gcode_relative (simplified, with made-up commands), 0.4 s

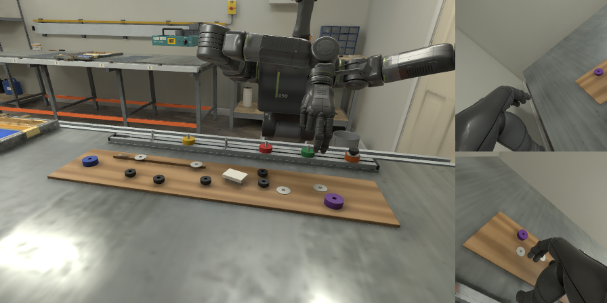R 544 56 86, -1 0 -100, 100 -5 -1, 62, tips 15 8 124, 24 85 125, 7 85 125, -10 41 63, -22 40 57. L 504 383 332, 0 0 -100, -100 0 0, 96, tips 15 12 123, 21 -106 124, 4 -106 125, -13 -107 122, -28 -104 102. Base. Camera 1186 -51 337, -89 -17 -42, -20 98 2

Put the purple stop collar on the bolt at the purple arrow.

T1 G91 G1 X85.9 Y17.6 Z-0.1 A0.0 B0.1 C7.9 S62.0
T1 M100 (ring) 0.0 0.1 1.2
T1 M100 (little) 0.7 0.0 1.6
T2 G91 G1 X-0.3 Y0.1 Z0.1
